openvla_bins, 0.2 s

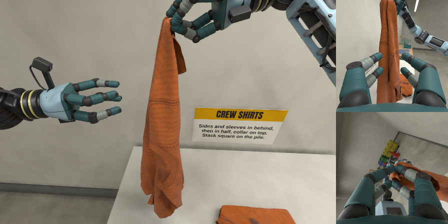R 12 -179 296, -97 24 11, 21 44 87, 0, tips 19 0 129, 19 14 130, -19 4 127, -19 -5 127. L -123 -34 347, 97 -12 19, 23 52 -83, 39, tips 19 27 131, 19 -28 131, -19 -28 131, -19 28 131. Base. Head 3 32. Camera 1663, 0 -85 -53

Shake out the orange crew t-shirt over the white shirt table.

128 128 128 128 128 128 0 128 128 128 128 128 128 128 128 128 128 128 128 140 128 129 128 136 133 32 128 119 125 128 143 122 128 143 122 128 113 122 128 128 128 128 128
